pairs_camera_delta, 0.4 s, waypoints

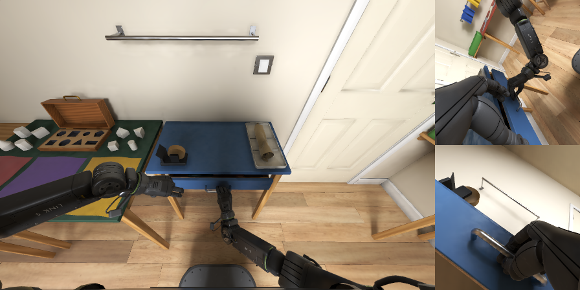R 4 207 713, -21 -51 83, -7 -84 -54, 0, tips 11 37 101, 18 36 103, 3 27 96, -9 37 46, -18 35 43. L -174 174 516, 0 44 90, -100 1 -1, 70, tips 12 2 105, 19 -80 106, 5 -81 106, -8 -34 55, -18 -33 50. Base. Head 0 46. Camera 1385, 0 -70 -72

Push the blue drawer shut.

R: position x=+0 y=-25 z=+23 rotation rx=-1.0 ry=-0.9 rz=+0.1 thumb thumb_x=+7 thumb_y=+33 thumb_z=-23 index index_x=-4 index_y=-13 index_z=-9 middle middle_x=-1 middle_y=-4 middle_z=-3 ring ring_x=+0 ring_y=-1 ring_z=+0 little little_x=+1 little_y=-1 little_z=+0 | L: position x=+0 y=+0 z=+1 rotation rx=-0.1 ry=+0.0 rz=+0.0 thumb thumb_x=+0 thumb_y=+0 thumb_z=+0 index index_x=+0 index_y=+0 index_z=+0 middle middle_x=+0 middle_y=+0 middle_z=+0 ring ring_x=+0 ring_y=+0 ring_z=+0 little little_x=+0 little_y=+0 little_z=+0
